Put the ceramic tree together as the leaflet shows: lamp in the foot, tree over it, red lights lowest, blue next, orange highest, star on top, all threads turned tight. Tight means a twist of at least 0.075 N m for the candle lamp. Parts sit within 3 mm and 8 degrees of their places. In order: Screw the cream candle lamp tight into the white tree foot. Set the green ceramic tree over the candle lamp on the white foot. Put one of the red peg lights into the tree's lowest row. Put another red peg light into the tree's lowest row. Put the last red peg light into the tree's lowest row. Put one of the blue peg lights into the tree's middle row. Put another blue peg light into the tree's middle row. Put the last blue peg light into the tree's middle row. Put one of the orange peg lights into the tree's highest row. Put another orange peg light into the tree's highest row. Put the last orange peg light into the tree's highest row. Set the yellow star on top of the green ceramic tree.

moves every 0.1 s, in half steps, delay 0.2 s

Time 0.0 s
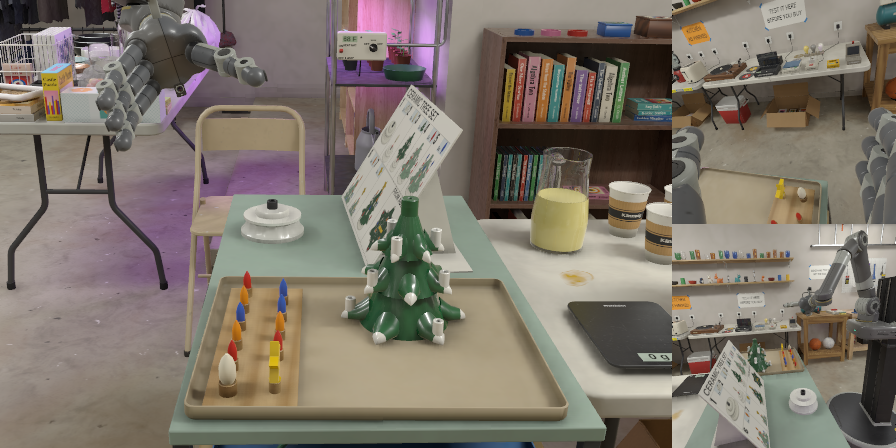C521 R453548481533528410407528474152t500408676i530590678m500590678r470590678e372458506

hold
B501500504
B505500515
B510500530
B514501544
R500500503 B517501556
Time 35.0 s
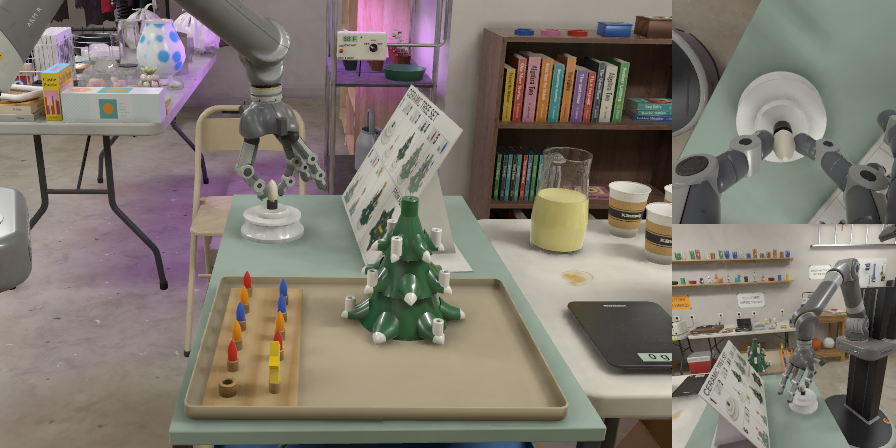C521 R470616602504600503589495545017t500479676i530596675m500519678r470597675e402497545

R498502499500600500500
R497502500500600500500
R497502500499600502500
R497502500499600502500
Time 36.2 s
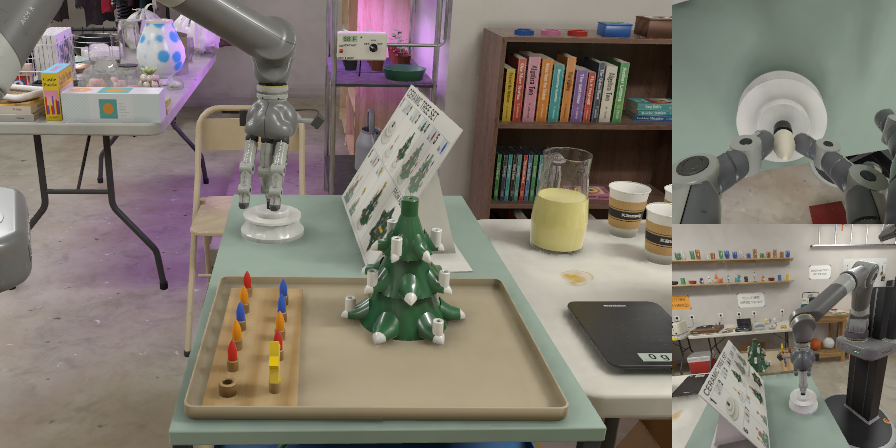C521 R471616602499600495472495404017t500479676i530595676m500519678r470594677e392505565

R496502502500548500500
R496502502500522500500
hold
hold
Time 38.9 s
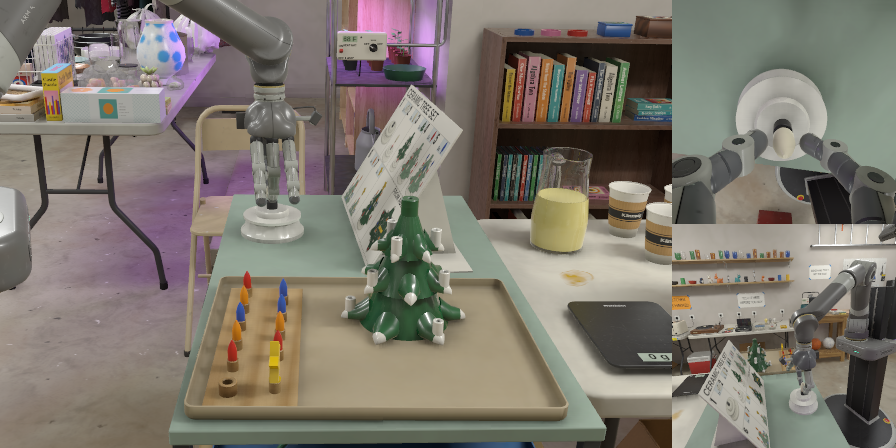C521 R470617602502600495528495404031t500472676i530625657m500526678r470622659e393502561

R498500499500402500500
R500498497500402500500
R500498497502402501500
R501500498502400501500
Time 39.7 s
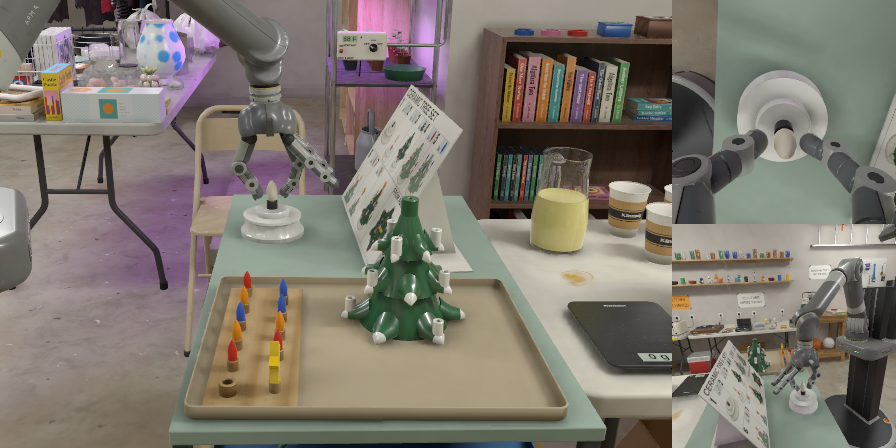C521 R470616602505600501598495517031t500472676i530625657m500526678r470622659e400497547

R501500498500400500500
R501500498500402500500
R501500498500402500500
R500500500500400500500
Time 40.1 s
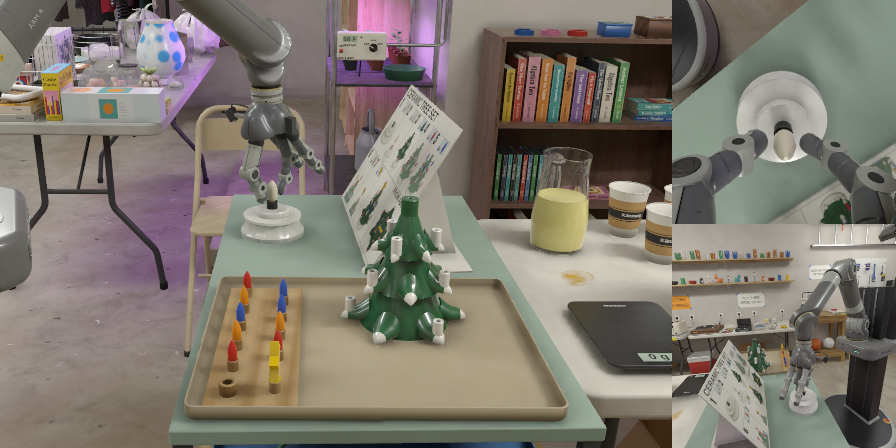C521 R470616602503600504551495586031t500472676i530625657m500526678r470622659e405497542

R500500500500400500500
R502500501500404500500
R502500501500420500500
R500500500500438500500
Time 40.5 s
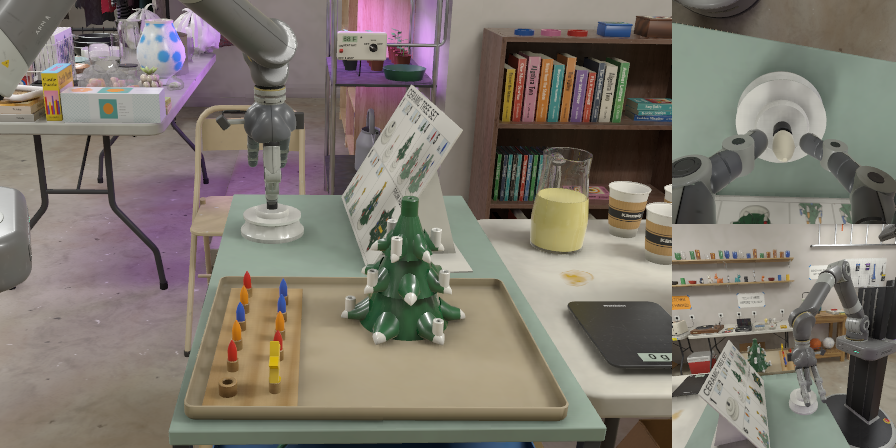C521 R470616602499600505476495597031t500472676i530625657m500526678r470622659e410499537

R500500500500466500500
hold
R500500500500500500500
hold
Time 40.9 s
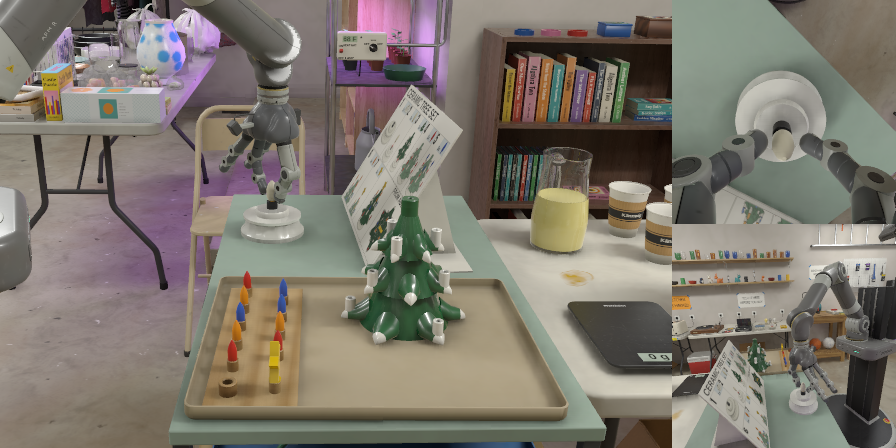C521 R470616602497600504435495576031t500472676i530625657m500526678r470622659e414500535

Rt500505500m500495500r500503497
Rm500494500
Rt500505500
Rt500505500m500494500r500503497
Rt500505500m500494500
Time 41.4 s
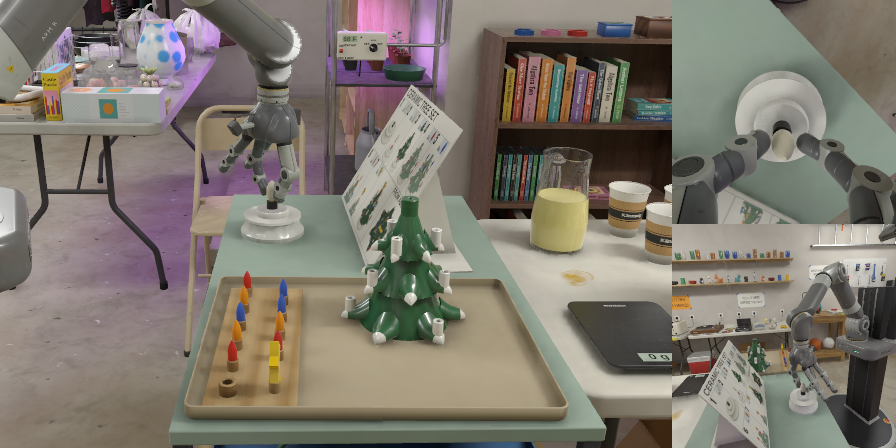C521 R470616602497600504434495575025t500474676i530625657m500523678r470622660e414500535

Rt500501500m500494500
Rt500504498i500499501m500494497r500503497
Rt500508497i500493506m500488495r500499500
R500500500499504502500t500512495m500484492r500496504
R500500500500526500500t500511496i500493506m500484493r500493505
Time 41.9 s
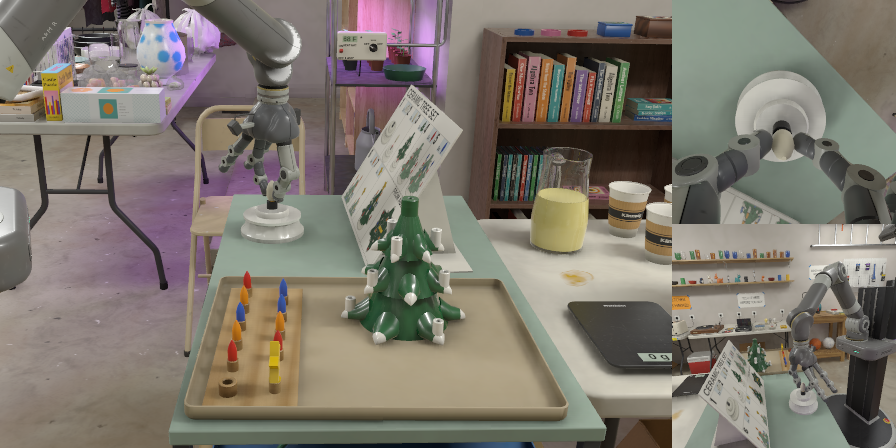C521 R470616602497600504434495575018t500477676i530624657m500518679r470620661e414500535

R500500500500550500500t500511496i500492506m500484493r500494504
R499500502500574500500i500492506r500493505
R499500502500592500500i500492506r500492505
R498500499500598500500i500492505m500484494r500492505
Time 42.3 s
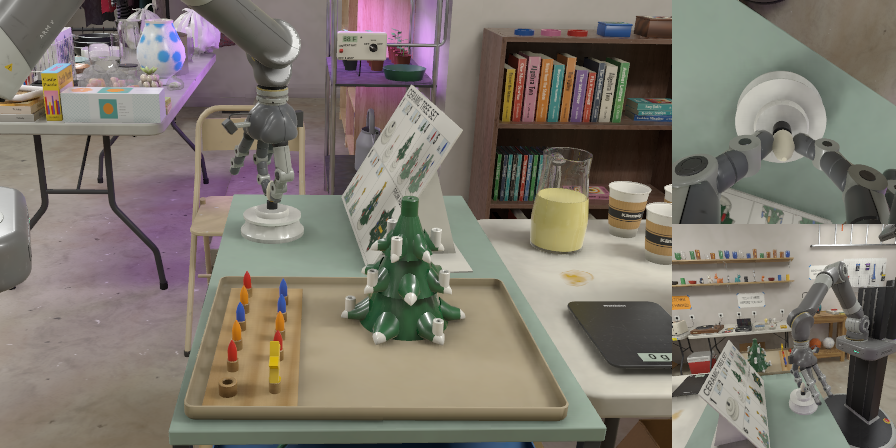C521 R470617602498600505457495590016t500478676i530615665m500518678r470612667e413500536

R498500499500598500500i500492505
R498500499500598500500r500494503
R498500499500598500500i500494503r500495503
R497500500500598500500
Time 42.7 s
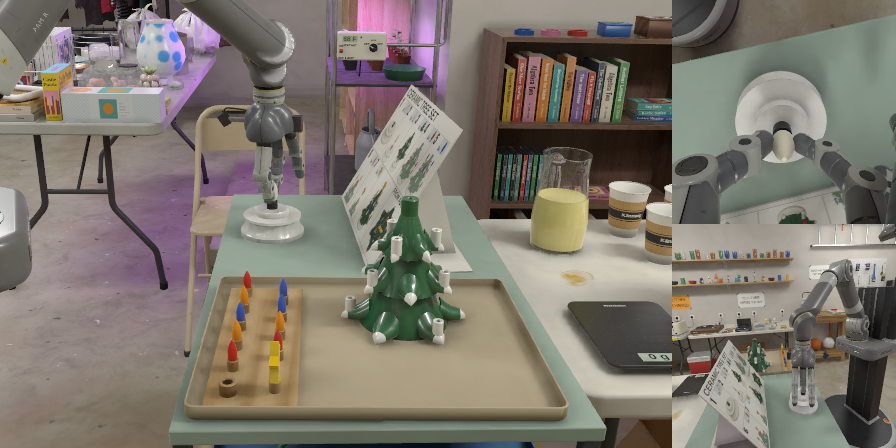C521 R470617602501600505521495598016t500478676i530606671m500518678r470605672e408498540

R497502500500598500500i500496502r500496502
R497502500500598500500i500495502r500498501
R497502500500598500500
R497502500499598502500i500496502r500498500
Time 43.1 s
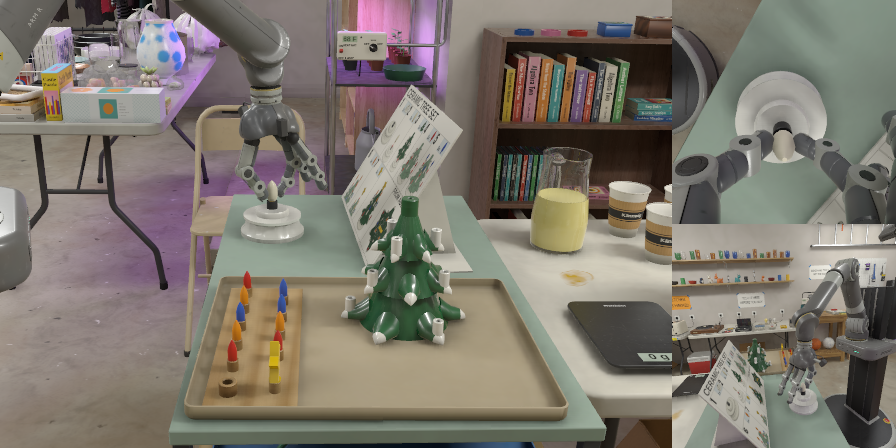C521 R470617602505600503588495547016t500479675i530600674m500518678r470599675e403498545

R497502500499598502500
R497502500500598500500
R497502500500598500500i500498501r500498501
R497502500500598500500
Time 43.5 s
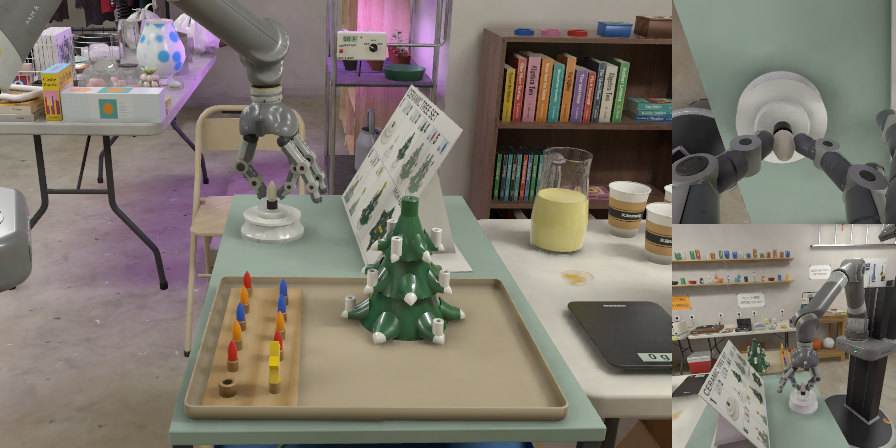C521 R471617602505600499596495473016t500479675i530596676m500518678r470596675e399499551

R497502500499596502500
R497502500499582502500
R497502500500566500500
R496502502500560500500
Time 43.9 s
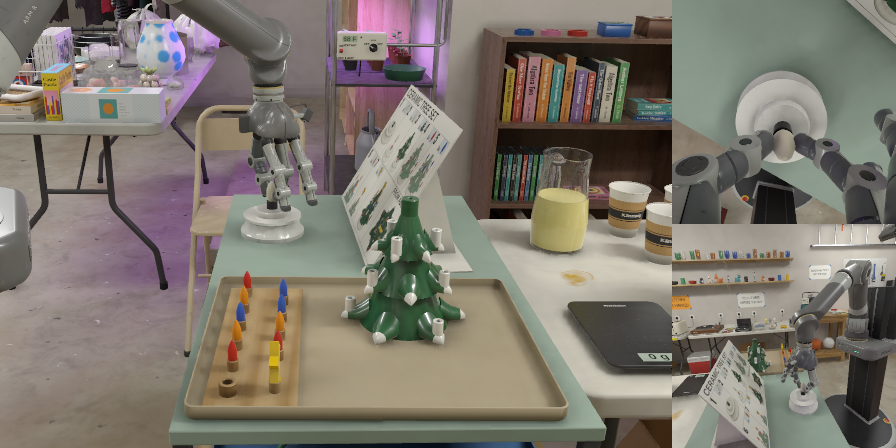C521 R471617602503600496553495415016t500479675i530595677m500518678r470595676e396501557

R496502502500560500500e488512524
R496502502502560501500
R496502502502562501500
R496502502499562502500
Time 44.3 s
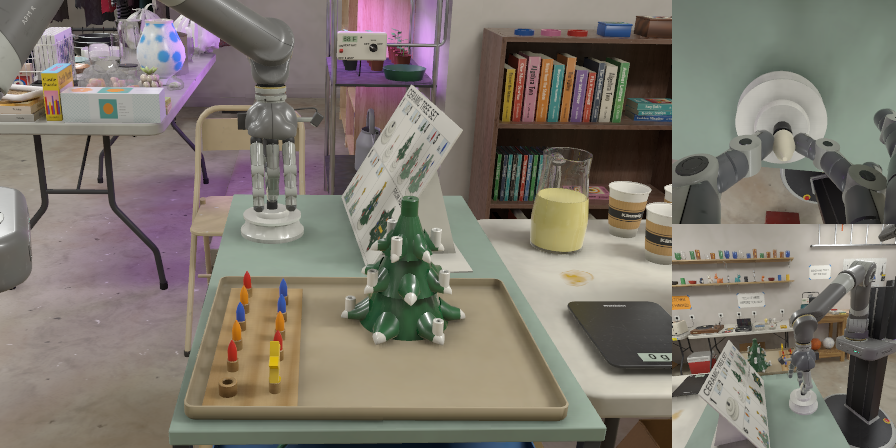C521 R471617602501600495507495400016t500479675i530595677m500518678r470595676e393503562

R496502502499560502500
R496502502500560500500
R497502500500562500500
R499502502500562500500
